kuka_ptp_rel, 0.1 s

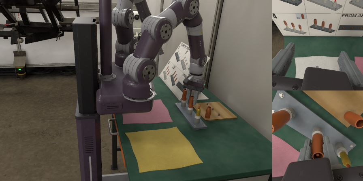R joints -27 27 21 109 0 24 -22, 371 -28 906, -1 -1 -100, 76 -65 0, 25. L joints 53 -19 26 129 43 32 -96, 295 367 1076, 47 3 -88, -12 -99 -9, 94. Torso joints 719. Base. Camera -97 -981 1414, 17 90 -41, 99 -16 4

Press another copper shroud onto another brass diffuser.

R: PTP_REL {A1 0.01, A2 0.25, A3 0.11, A4 -0.13, A5 0.00, A6 -0.21, A7 0.00}
R: GRIP(0.0)
L: PTP_REL {A1 -0.04, A2 0.04, A3 0.00, A4 -0.03, A5 -0.01, A6 -0.02, A7 0.05}
